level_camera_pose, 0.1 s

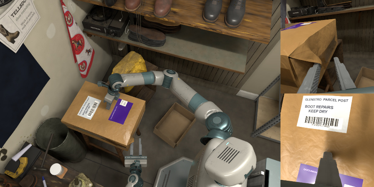R -230 1178 563, -30 94 -17, 32 27 91, 0. L -50 1263 368, 0 29 96, 100 1 0, 36. Camera 2000, -2 87 49, 100 2 0
R443795391470594483532527591000 L487816342500529596600501500036

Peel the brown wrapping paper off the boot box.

R443797389471594481532528591000 L488816346506529595600500493030
